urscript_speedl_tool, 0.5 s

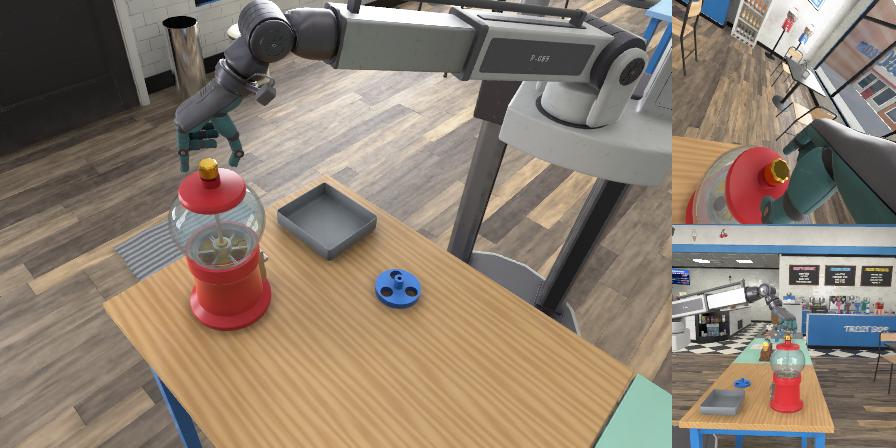R -193 478 650, 1 100 -1, -97 1 -24, 38, tips 15 8 122, 15 86 123, 7 36 87, -9 31 78, -18 32 70. Base. Camera 835, 2 68 73, 100 -3 0

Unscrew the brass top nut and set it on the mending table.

speedl(in_tool([-0.001, 0.003, 0.006, -0.01, 0.00, 0.36]), a=5)
rq_move(203)
set_thumb([0.000, 0.017, 0.000])
set_index([0.000, -0.025, 0.000])
set_middle([0.000, 0.000, 0.000])
set_ring([0.000, 0.000, 0.000])
set_little([0.000, 0.000, 0.000])
set_base([0.000, 0.000, 0.000])
